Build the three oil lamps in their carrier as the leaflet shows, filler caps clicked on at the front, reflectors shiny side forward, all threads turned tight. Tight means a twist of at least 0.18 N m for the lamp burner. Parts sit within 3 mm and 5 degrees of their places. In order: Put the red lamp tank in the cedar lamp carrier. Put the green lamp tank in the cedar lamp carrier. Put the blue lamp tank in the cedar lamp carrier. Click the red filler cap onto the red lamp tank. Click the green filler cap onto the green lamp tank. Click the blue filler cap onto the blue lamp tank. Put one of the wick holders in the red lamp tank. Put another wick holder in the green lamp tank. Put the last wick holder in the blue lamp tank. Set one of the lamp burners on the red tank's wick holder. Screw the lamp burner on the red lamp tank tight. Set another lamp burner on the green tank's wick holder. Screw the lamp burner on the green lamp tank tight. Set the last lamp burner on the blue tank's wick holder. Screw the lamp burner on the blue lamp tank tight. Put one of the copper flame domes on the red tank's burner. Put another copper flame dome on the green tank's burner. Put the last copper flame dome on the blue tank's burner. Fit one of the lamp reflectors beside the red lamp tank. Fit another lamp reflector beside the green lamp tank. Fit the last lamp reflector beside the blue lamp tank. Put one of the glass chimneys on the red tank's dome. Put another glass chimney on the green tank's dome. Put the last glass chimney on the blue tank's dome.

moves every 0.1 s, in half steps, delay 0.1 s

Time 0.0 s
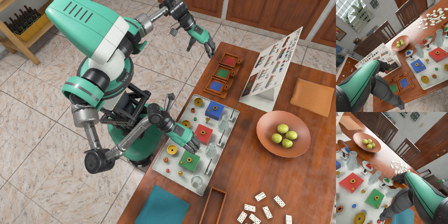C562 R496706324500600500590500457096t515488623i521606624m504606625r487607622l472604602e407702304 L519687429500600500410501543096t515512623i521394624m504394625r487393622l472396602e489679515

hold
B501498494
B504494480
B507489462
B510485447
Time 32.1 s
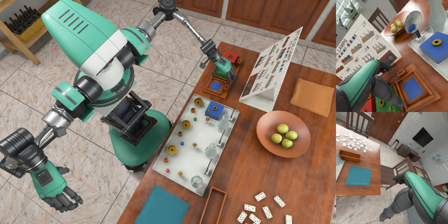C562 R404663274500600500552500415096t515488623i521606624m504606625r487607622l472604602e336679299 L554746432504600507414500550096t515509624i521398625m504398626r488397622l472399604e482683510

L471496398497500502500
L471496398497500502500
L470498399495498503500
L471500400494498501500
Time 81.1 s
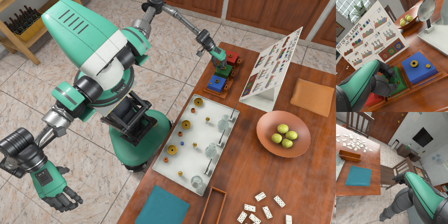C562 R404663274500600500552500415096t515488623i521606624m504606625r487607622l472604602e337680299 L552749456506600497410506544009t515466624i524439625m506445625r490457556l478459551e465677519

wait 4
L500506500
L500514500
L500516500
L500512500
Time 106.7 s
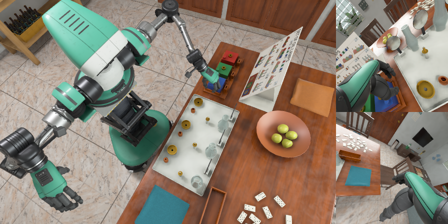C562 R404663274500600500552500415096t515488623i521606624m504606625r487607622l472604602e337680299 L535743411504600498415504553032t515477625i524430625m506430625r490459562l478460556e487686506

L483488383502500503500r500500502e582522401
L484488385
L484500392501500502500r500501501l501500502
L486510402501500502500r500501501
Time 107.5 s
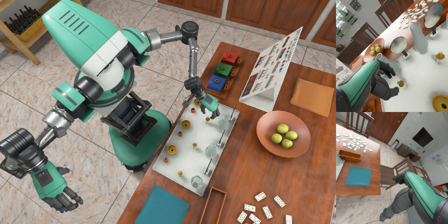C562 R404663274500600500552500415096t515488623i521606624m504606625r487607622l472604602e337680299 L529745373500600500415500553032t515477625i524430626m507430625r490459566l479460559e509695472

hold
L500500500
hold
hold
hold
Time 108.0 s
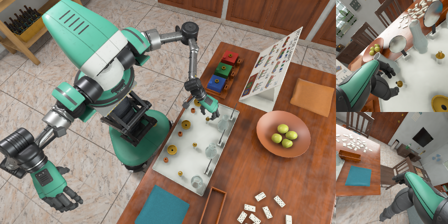C562 R404663274500600500552500415096t515488623i521606624m504606625r487607622l472604602e337680299 L529746373500600500415500553032t515477625i524430626m507430625r490459566l479460559e509695472

L500512500t500494500i500505500m500505500
L500526500
L500536500t500494500i500506500m500505500
L500532500t500495500i500506500m500505500
L498524501t500495500i500506500m500505500
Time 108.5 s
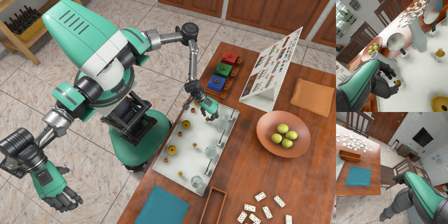C562 R404663274500600500552500415096t515488623i521606624m504606625r487607622l472604602e337680299 L529751373500600500415500553021t515471625i524436626m507435625r490459566l479460559e509698472

L498512501t500495500i500506500m500505500
L498506501t500495500i500506500m500505500
Lt500495500i500506500m500505500
L500500500t500495500i500506500m500505500
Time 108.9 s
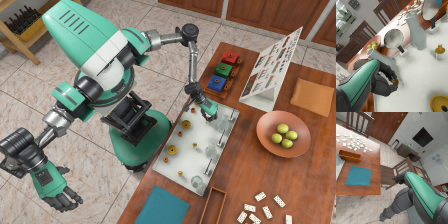C562 R404663274500600500552500415096t515488623i521606624m504606625r487607622l472604602e337680299 L529754373500600500415500553009t515466625i524442626m507441625r490459566l479460559e509698472

Lt500495500i500506500m500506500
Lt500499499i500503499m500501499
Lt500495498i499502499m499502499r500500499l500500499
Lm499502498r500500497l500500498
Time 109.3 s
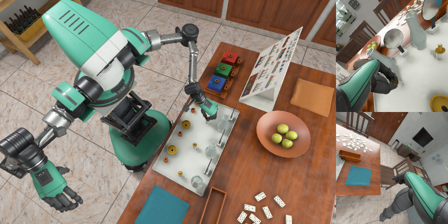C562 R404663274500600500552500415096t515488623i521606624m504606625r487607622l472604602e337680299 L529754373500600500415500553001t515463625i524449626m507445626r490459566l479460559e509698472

Lt500494499i499501500m500503499
L500498500t500495499r500500497l500500498
L500496500i500502499r500500497l500500498
L500490500r500499498
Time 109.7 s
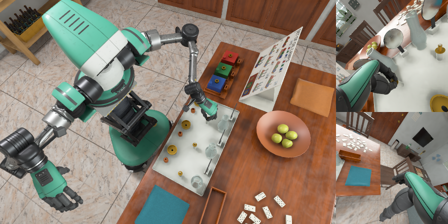C562 R404663274500600500552500415096t515488623i521606624m504606625r487607622l472604602e337680299 L529754373500600500415500553000t515461625i524448626m506444626r490460563l479460557e509698472

L500472500
L501452502e501478502
L502430503
L505418511500498500500
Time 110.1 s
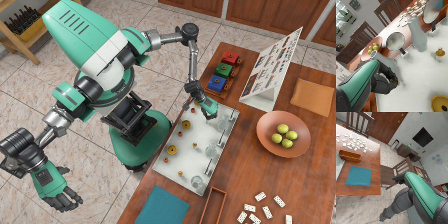C562 R404663274500600500552500415096t515488623i521606624m504606625r487607622l472604602e337679299 L529747373500600500415500553000t515461625i524449625m507444626r490459561l478460556e509695472

L514426538500496500500m499504498r500500499l501499499
L529442569500494500500
L538464594501492502500
L542478606501492502500
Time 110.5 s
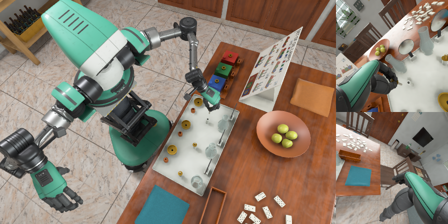C562 R404663274500600500552500415096t515488623i521606624m504606625r487607622l472604602e337680299 L533733383500600500413500550000t515461625i524449625m506445625r490459560l479460555e505690483

L543488610500492500500
L543494610500490500500
L543496610500490500500
L545494609501490502500
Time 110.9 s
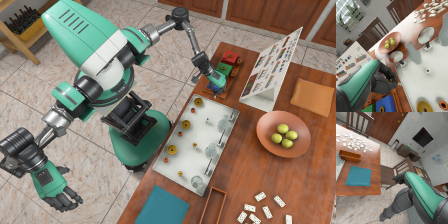C562 R404663274500600500552500415096t515488623i521606624m504606625r487607622l472604602e337680299 L542731405500600500410500544000t515461625i524449625m506445625r490459560l479459555e494687500

L546494611501492502500
L543494610502492499500e445490548
L543494610502490499500
L543494610500490500500
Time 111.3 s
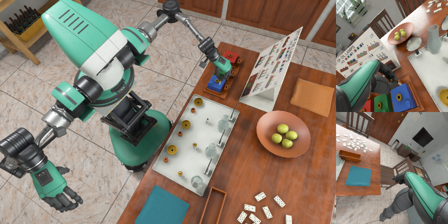C562 R404663274500600500552500415096t515488623i521606624m504606625r487607622l472604602e337680299 L552730427500600500408500539000t515461625i524449625m506445625r490459560l479459555e482684510

L546496611500490500500
L543496610500490500500
L543494610500492500500
L543494610500492500500e477504512
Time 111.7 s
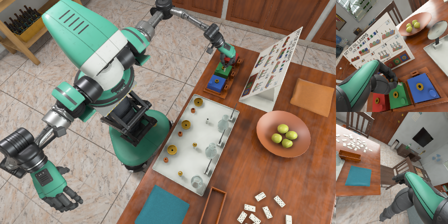C562 R404663274500600500552500415096t515488623i521606624m504606625r487607622l472604602e337680299 L561729449500600500405500533000t515461625i524449625m506445625r490459560l479459555e474682515

L545496609502490499500
L544498607502490499500
L541506604502490499500t499496498
L537516593500492500500
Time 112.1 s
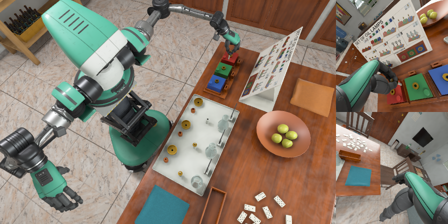C562 R404663274500600500552500415096t515488623i521606624m504606625r487607622l472604602e337680299 L569729469500600500404500527000t515461625i524449625m506445625r490459560l479459555e472683516

L524528561
L509532530
L503522508
L499508503502498499500
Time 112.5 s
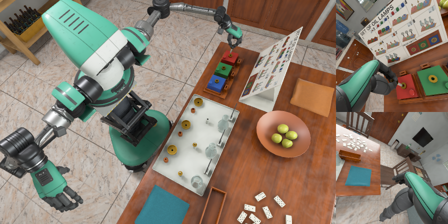C562 R404663274500600500552500415096t515488623i521606624m504606625r487607622l472604602e337680299 L575733482499600500403499524000t515461624i524449625m506445625r490459560l479459555e472683516

L500500500
hold
hold
hold
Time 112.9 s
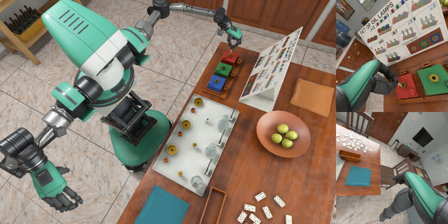C562 R404663274500600500552500415096t515488623i521606624m504606625r487607622l472604602e337680299 L575735482500600501403500523000t515461624i524449625m506445625r490459560l479459555e472683516

hold
hold
hold
L501500497
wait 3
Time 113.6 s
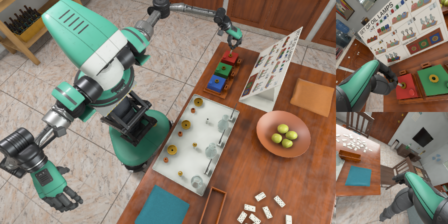C562 R404663274500600500552500415096t515488623i521606624m504606625r487607622l472604602e337680299 L575735482500600501403500523000t515461624i524449625m506445625r490459560l479459555e472683516

L497502502497500492500
L494504501496500486500
L494506499495500489500
L496508498497500495500
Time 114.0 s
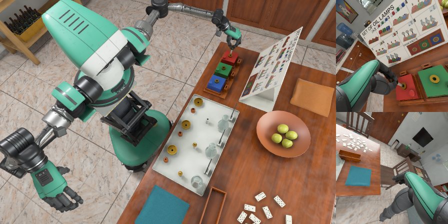C562 R404663274500600500552500415096t515488623i521606624m504606625r487607622l472604602e337680299 L575735482506600498403506523000t515461624i524449625m506445625r490459560l479459555e469682517

L499510498498500497500
L500512500
L498516501
L498518501
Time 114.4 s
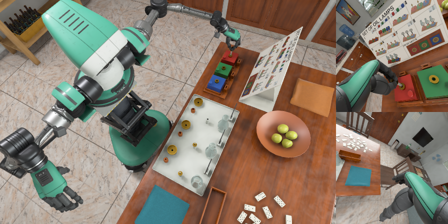C562 R404663274500600500552500415096t515488623i521606624m504606625r487607622l472604602e337680299 L575738482508600497403508523000t515461624i524449625m506445625r490459560l479459555e469682517

L498512501
hold
L500500500
hold
L500502500
L500510500
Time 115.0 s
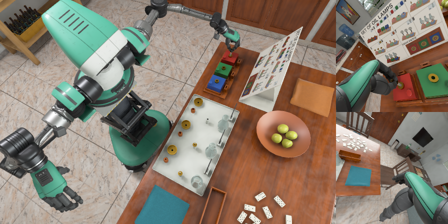C562 R404663274500600500552500415096t515488623i521606624m504606625r487607622l472604602e337680299 L575740482508600497403508523000t515461624i524449625m506445625r490459560l479459555e469682517

L500520500
L500532500
L500538500
L498536501e502506499
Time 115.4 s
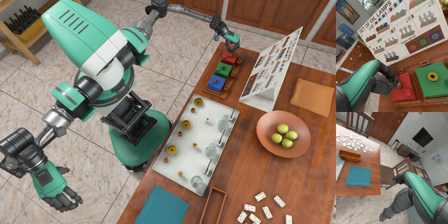C562 R404663274500600500552500415096t515488623i521606624m504606625r487607622l472604602e337680299 L575745482508600498403508523000t515461624i524449625m506445625r490459560l479459555e470683517

L498526501e502506499
L500514500e500506500
hold
hold
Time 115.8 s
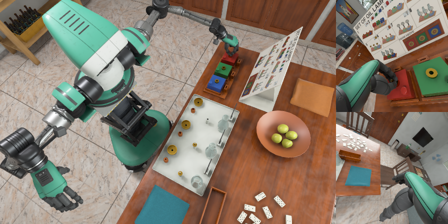C562 R404663274500600500552500415096t515488623i521606624m504606625r487607622l472604602e337680299 L575750482508600498403508523000t515461624i524449625m506445625r490459560l479459555e470684517

hold
Lt499497499m500503499
L500498500t500499500i499500500m500501500
L500494500t500501500i500499500m500499500
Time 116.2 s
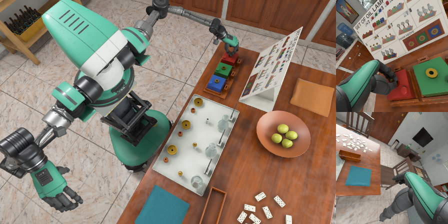C562 R404663274500600500552500415096t515488623i521606624m504606625r487607622l472604602e337680299 L575750482508600497403508523000t515461624i524449625m506445625r490459560l479459555e470684517

L500490500t500501500i500498500m500499500
L500480496t500502500i501498500m500498500
L494468487500502500500t500503500i500497500m500497500
L483464461500504500500t500506500i500492500m500494500r500500501l500500501
